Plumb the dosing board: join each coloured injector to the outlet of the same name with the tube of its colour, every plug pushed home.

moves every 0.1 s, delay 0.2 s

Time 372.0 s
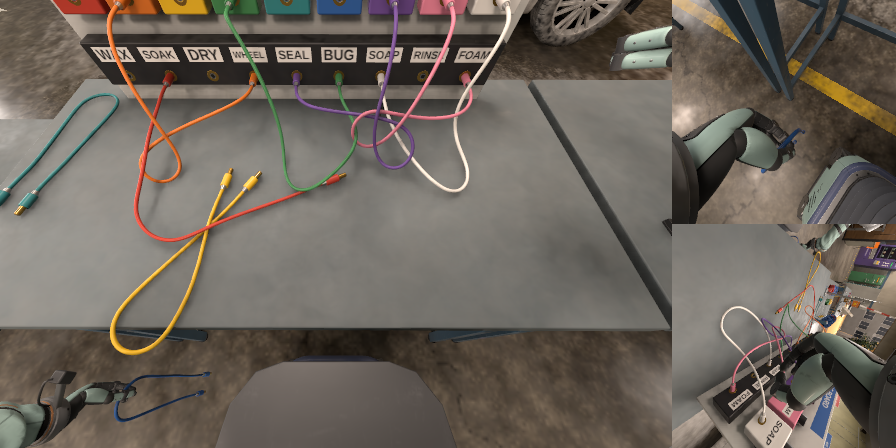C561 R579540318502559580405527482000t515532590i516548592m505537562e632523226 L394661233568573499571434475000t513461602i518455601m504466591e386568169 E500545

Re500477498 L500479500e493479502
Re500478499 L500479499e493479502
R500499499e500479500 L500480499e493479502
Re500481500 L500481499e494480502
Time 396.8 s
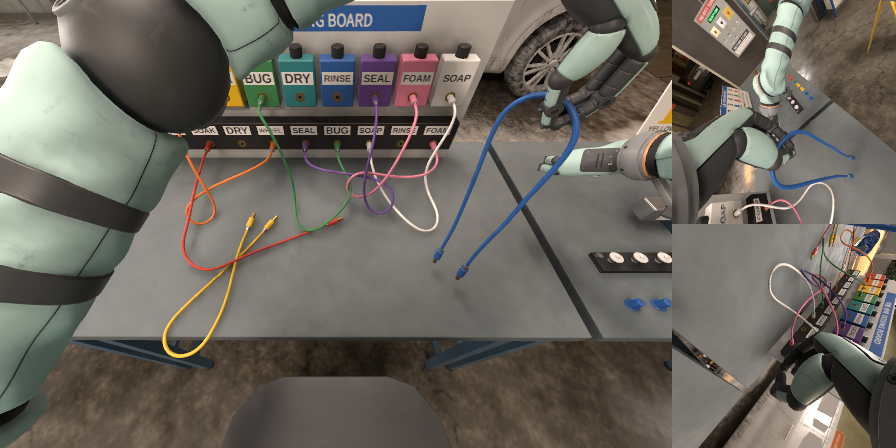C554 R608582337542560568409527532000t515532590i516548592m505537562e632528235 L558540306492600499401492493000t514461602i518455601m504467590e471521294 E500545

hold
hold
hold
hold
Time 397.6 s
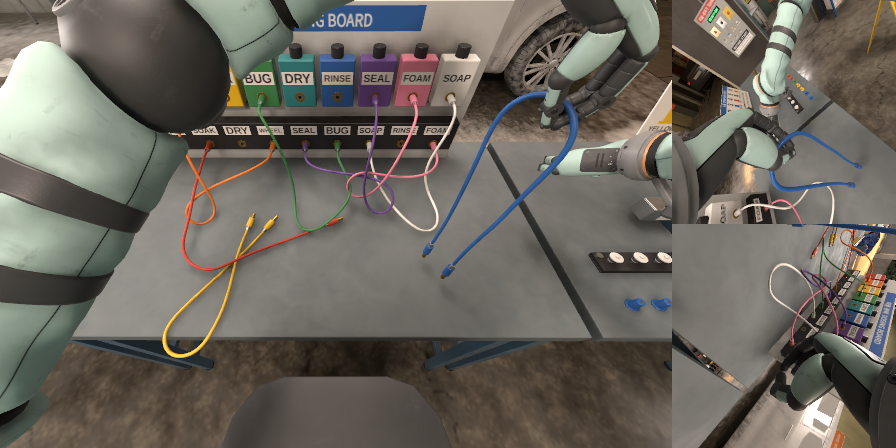C554 R608582337542560568409527532000t515532590i516548592m505537562e632528235 L558540306492600499401492493000t514461602i518455601m504467590e471521294 E500545

hold
hold
hold
hold
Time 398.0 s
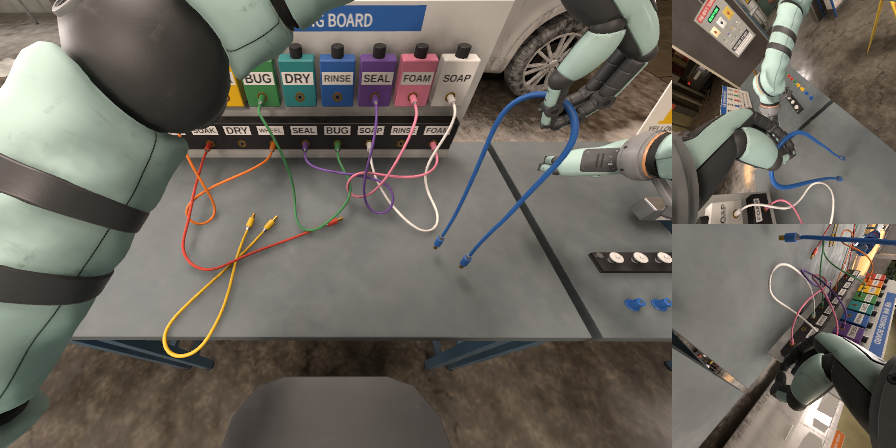C554 R608582337542560568409527532000t515532590i516548592m505537562e632528235 L558540306492600499401492493000t514461602i518455601m504467590e471521294 E500545

hold
hold
hold
hold
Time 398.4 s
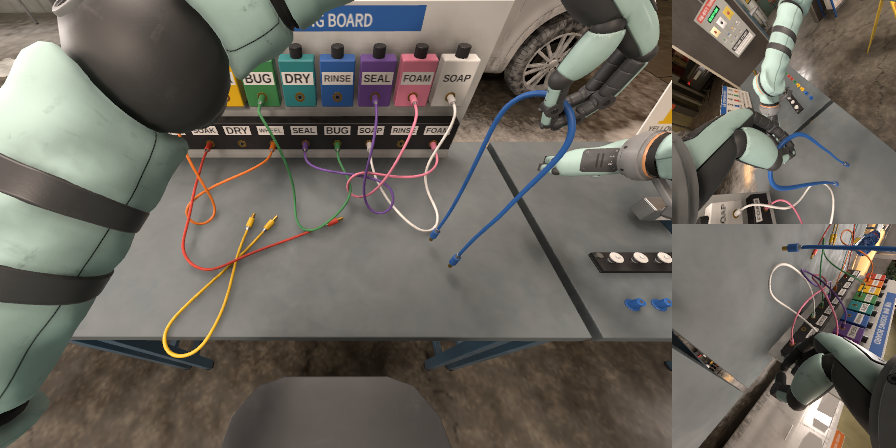C554 R608582337542560568409527532000t515532590i516548592m505537562e632528235 L558540306492600499401492493000t514461602i518455601m504467590e471521294 E500545

hold
hold
hold
hold
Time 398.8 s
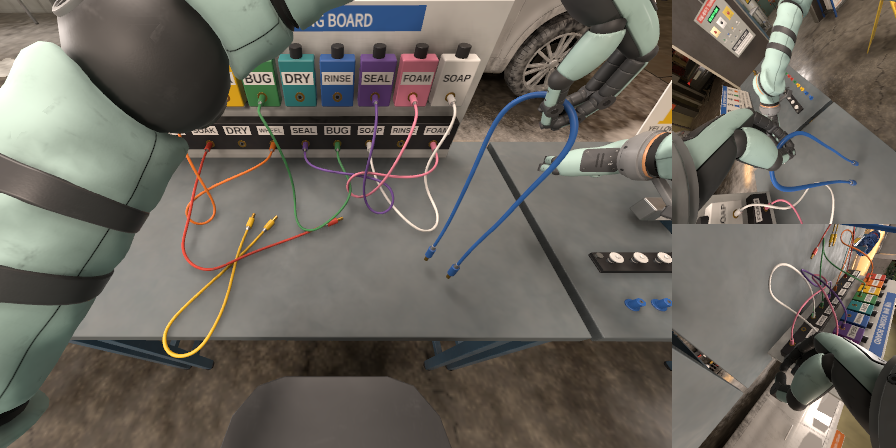C554 R608582337542560568409527532000t515532590i516548592m505537562e632528235 L558540306492600499401492493000t514461602i518455601m504467590e471521294 E500545

hold
hold
hold
hold
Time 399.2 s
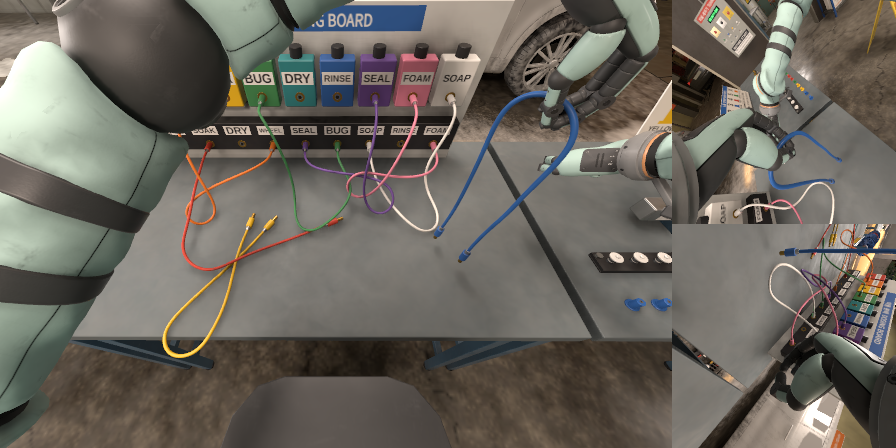C554 R608582337542560568409527532000t515532590i516548592m505537562e632528235 L558540306492600499401492493000t514461602i518455601m504467590e471521294 E500545

hold
hold
hold
hold
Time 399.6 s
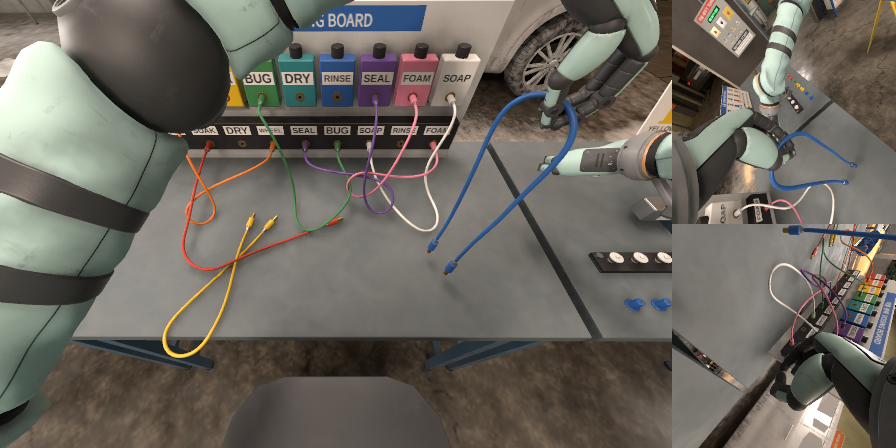C554 R608582337542560568409527532000t515532590i516548592m505537562e632528235 L558540306492600499401492493000t514461602i518455601m504467590e471521294 E500545

hold
hold
hold
hold
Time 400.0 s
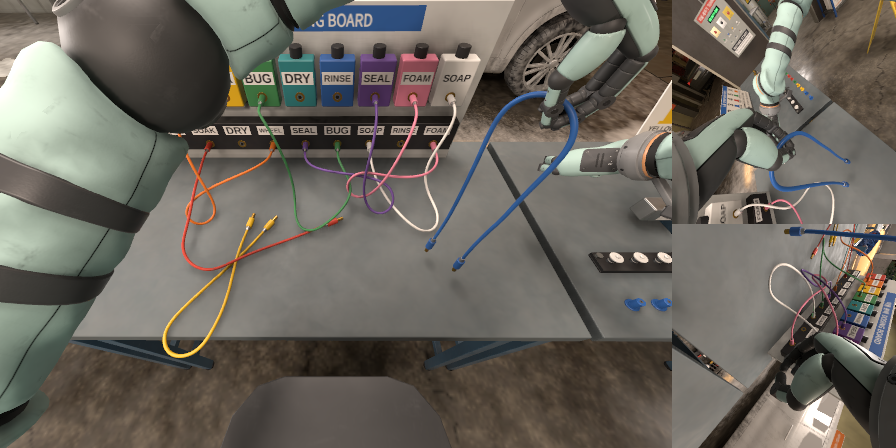C554 R608582337542560568409527532000t515532590i516548592m505537562e632528235 L558540306492600499401492493000t514461602i518455601m504467590e471521294 E500545

hold
hold
hold
hold
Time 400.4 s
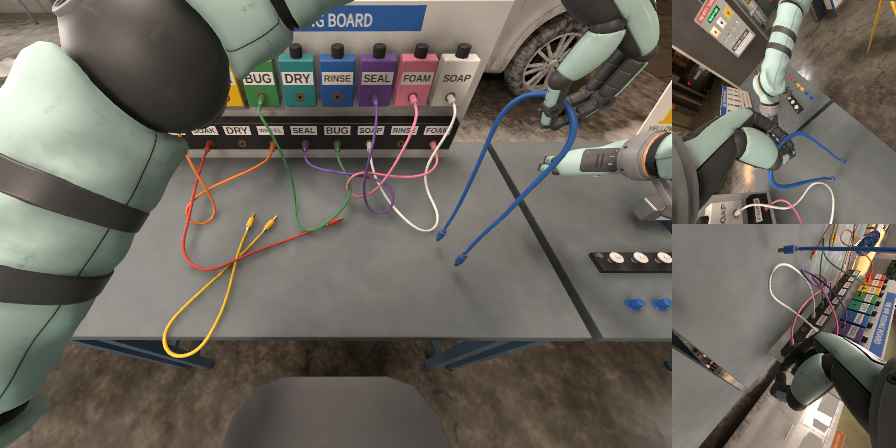C554 R608582337542560568409527532000t515532590i516548592m505537562e632528235 L558540306492600499401492493000t514461602i518455601m504467590e471521294 E500545

hold
hold
hold
hold
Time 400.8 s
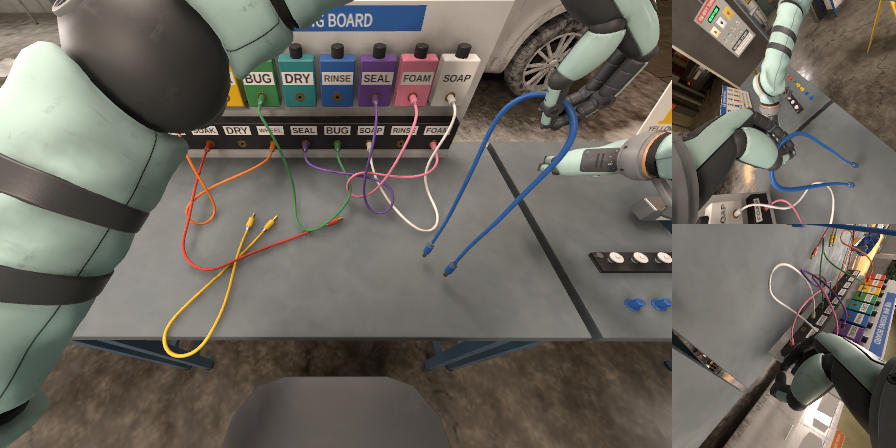C554 R608582337542560568409527532000t515532590i516548592m505537562e632528235 L558540306492600499401492493000t514461602i518455601m504467590e471521294 E500545

hold
hold
hold
hold
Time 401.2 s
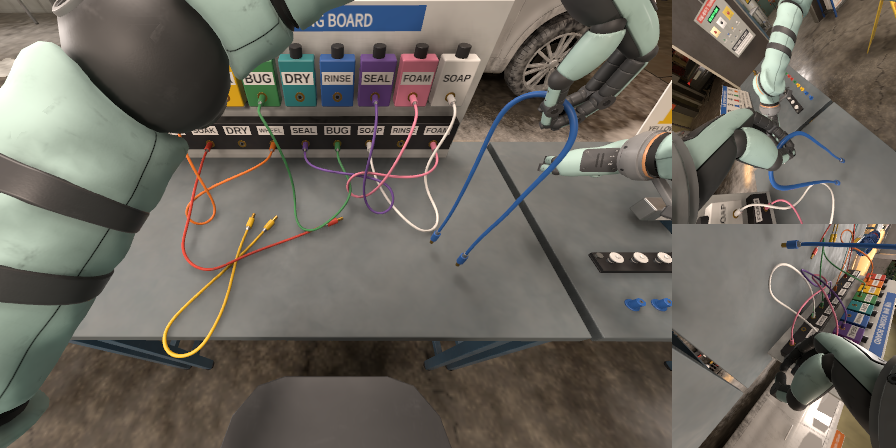C554 R608582337542560568409527532000t515532590i516548592m505537562e632528235 L558540306492600499401492493000t514461602i518455601m504467590e471521294 E500545

hold
hold
hold
hold
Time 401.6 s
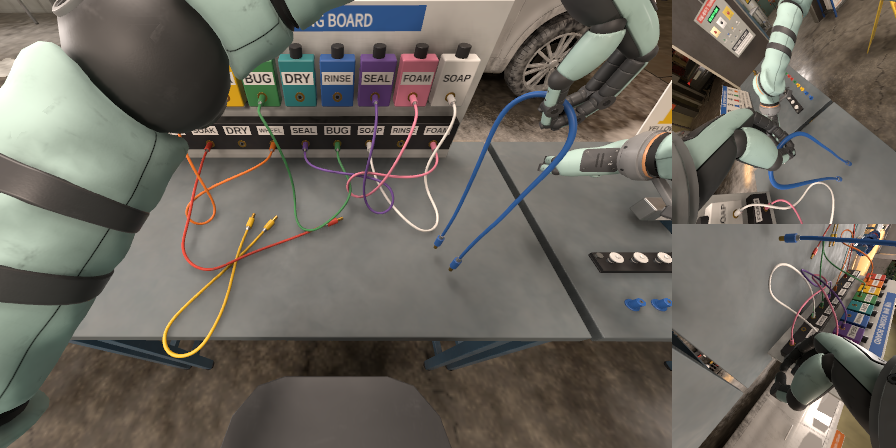C554 R608582337542560568409527532000t515532590i516548592m505537562e632528235 L558540306492600499401492493000t514461602i518455601m504467590e471521294 E500545

hold
hold
hold
hold
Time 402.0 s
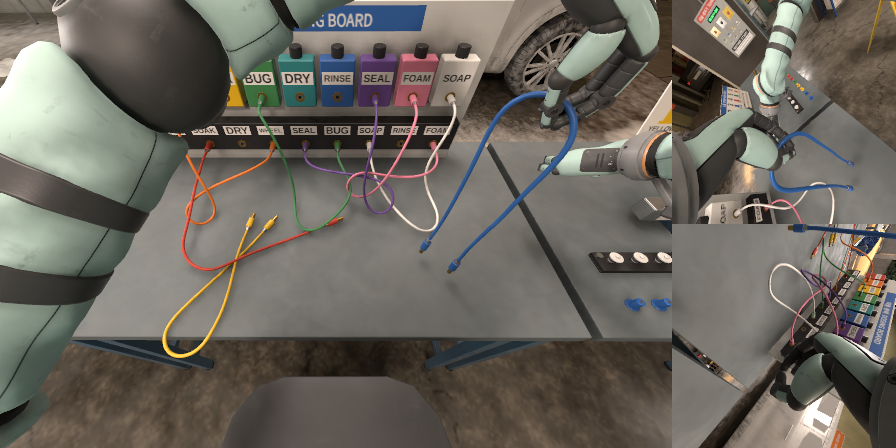C554 R608582337542560568409527532000t515532590i516548592m505537562e632528235 L558540306492600499401492493000t514461602i518455601m504467590e471521294 E500545

hold
hold
hold
hold
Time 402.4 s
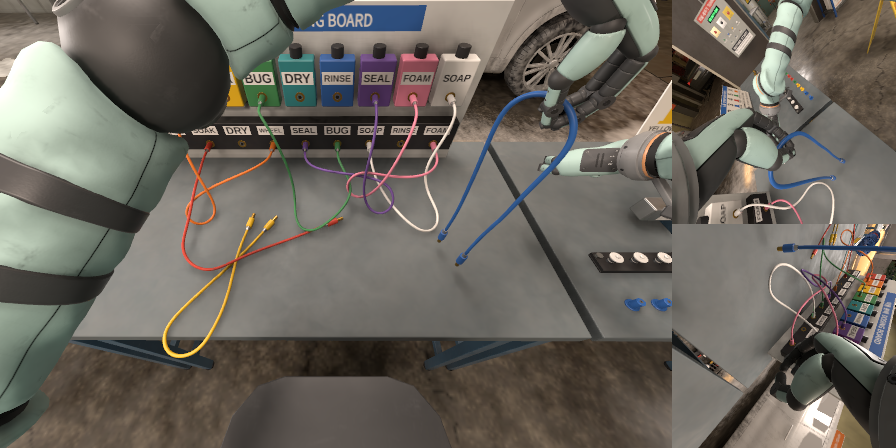C554 R608582337542560568409527532000t515532590i516548592m505537562e632528235 L558540306492600499401492493000t514461602i518455601m504467590e471521294 E500545

hold
hold
L497499498
L491504497500501500500
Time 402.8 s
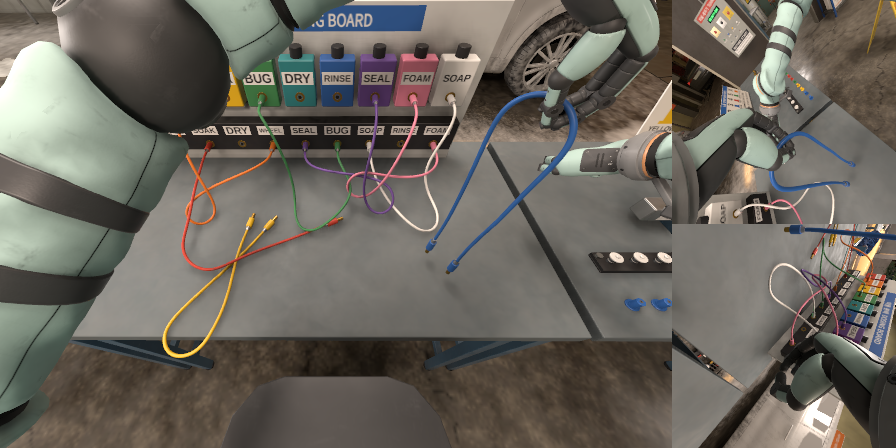C554 R608582337542560568409527532000t515532590i516548592m505537562e632528235 L558540306492600499401492493000t514461602i518455601m504467590e471521294 E500545

L482511496500502500500e481506509
L473517495500502500500
L465520494500502500500
L461519494500503499500
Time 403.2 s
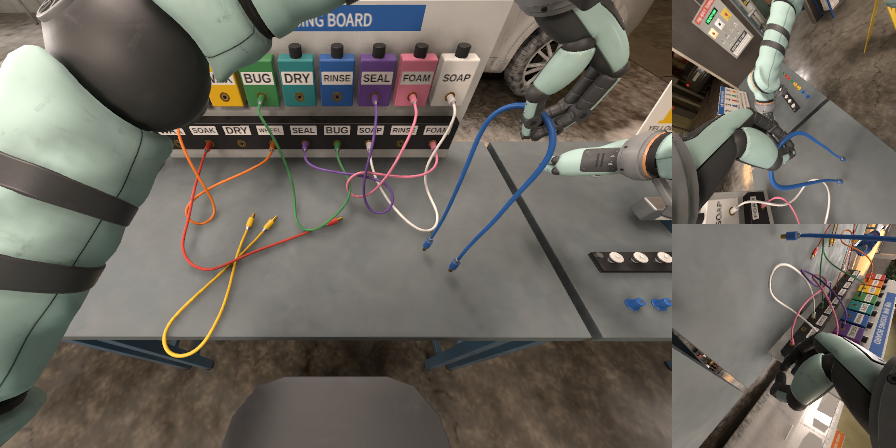C554 R608582337542560568409527532000t515532590i516548592m505537562e632528235 L554542305492600500400492495000t514461602i518455601m504467590e466522296 E500545

L460517493
R499498498 L460516493499502500500
L460516493499503501500
L461518493500503501500
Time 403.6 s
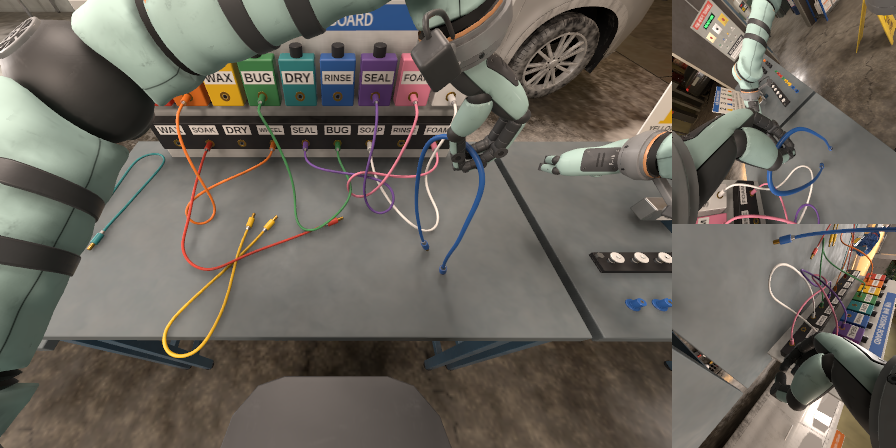C554 R608582337542560568409527532000t515532590i516548592m505537562e633528234 L536552303493600500400493498000t514461602i518455601m504467590e449529301 E500545

L462520493500503500500
R499498499 L463523493499503500500
L463524494499503500500
L464525494500503500500
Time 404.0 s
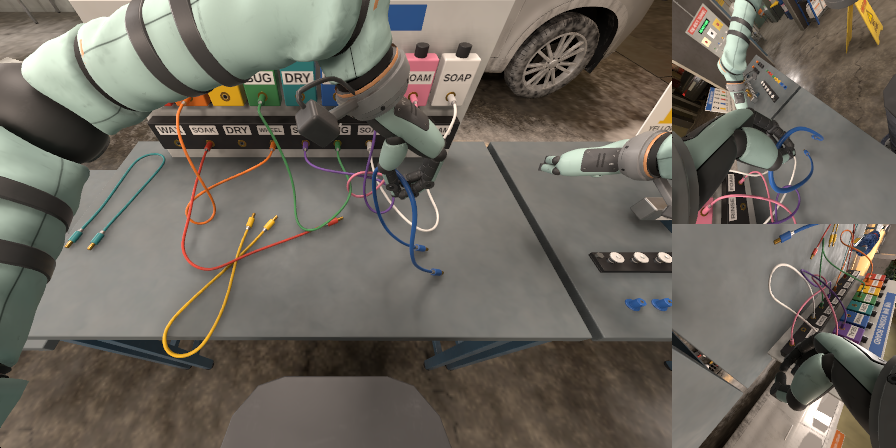C554 R608582337542560569409527532000t515532590i516548592m505537562e633528234 L522560300494600501400494502000t514461602i518455601m504467590e432537302 E500545

L465526494500503500500
L467527494500503500500e468528488
L469528495500503500500e471529487
L471531495500503500500e473528485
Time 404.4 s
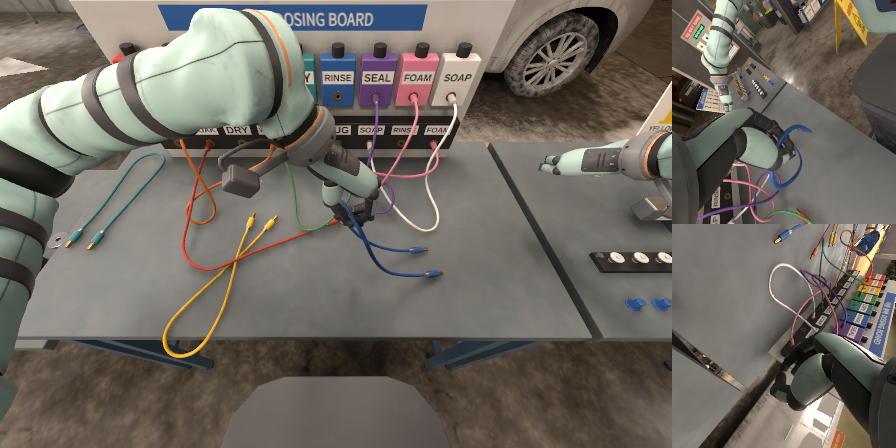C554 R608582337542560568409527532000t515532590i516548592m505537562e633528234 L506571298495600501400495506000t514461602i518455601m504467590e416547299 E500545

L472533495499503500500e474527482
L474533495500503500500e476526480
L475534495500503500500e479526479
L477536496500503500500
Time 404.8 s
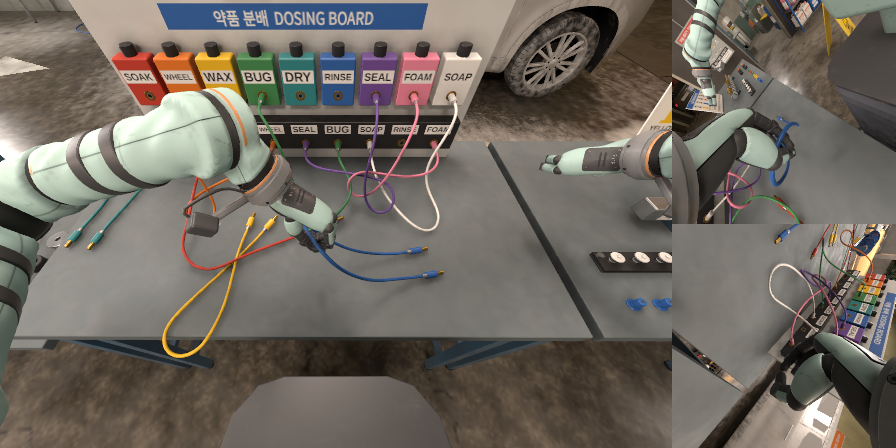C554 R609582337542560568409527532000t515532590i516548592m505537562e633528234 L492587296496600501401496511000t514461602i518455601m504467590e403559292 E500545

L479537496500503500500
L482538496500503500500
L485538497
L489534498500501500500
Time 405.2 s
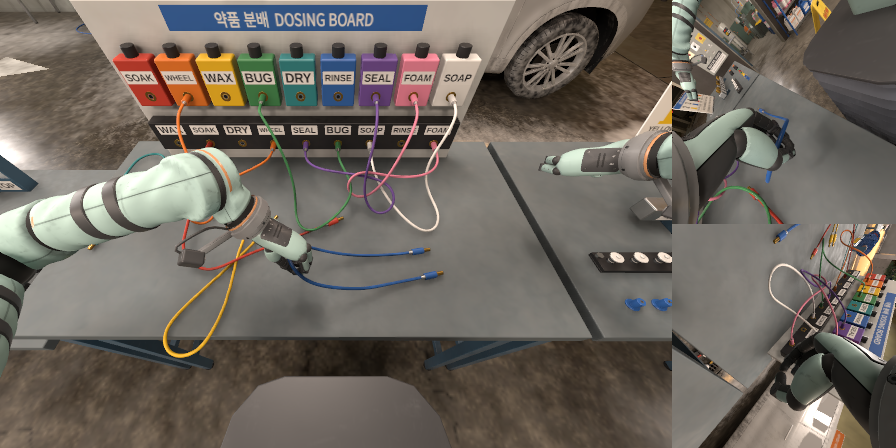C554 R609582337542560568409527532000t515532590i516548592m505537562e633528234 L484602295496600501401496515000t514461602i518455601m504467590e394571282 E500545

L492528498
L495520498
L497513498
L498506499
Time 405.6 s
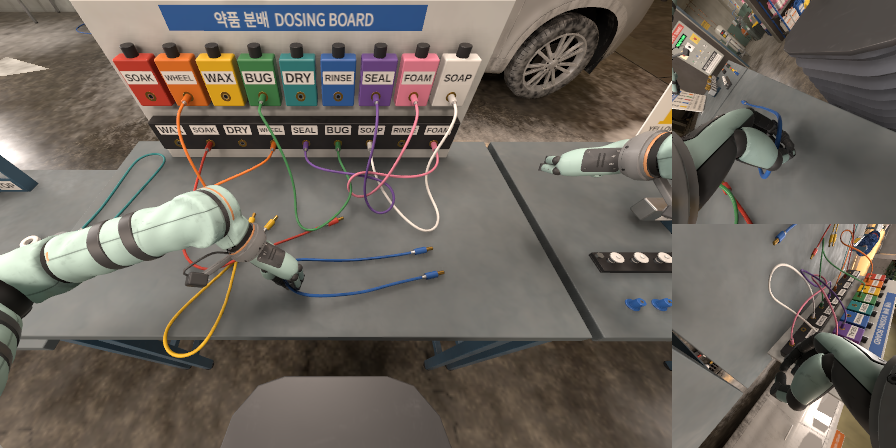C554 R609582337542560568409527532000t515532590i516548592m505537562e633528234 L479619294497600500402497518000t514461602i518455601m504467590e390580274 E500545

hold
hold
hold
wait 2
L500499500
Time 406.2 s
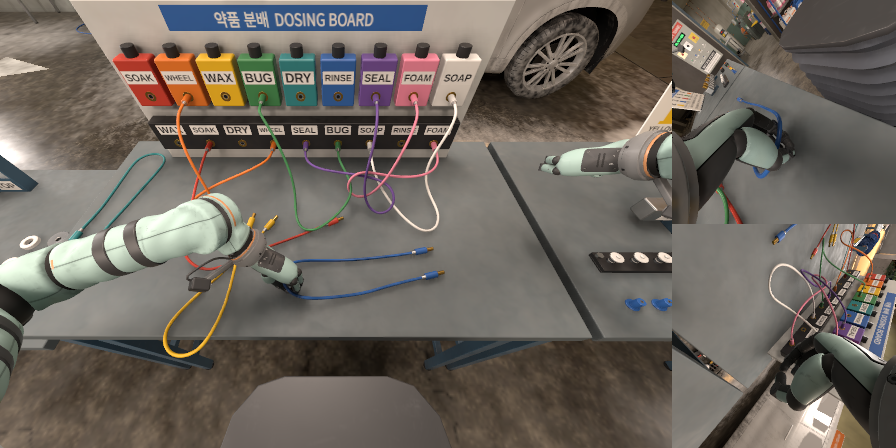C554 R609582337542560568409527532000t515532590i516548592m505537562e633528235 L478622294497600501402496518000t514461602i518455601m504467590e390582273 E500545

hold
L500498499500501500500
L499498499
hold
hold
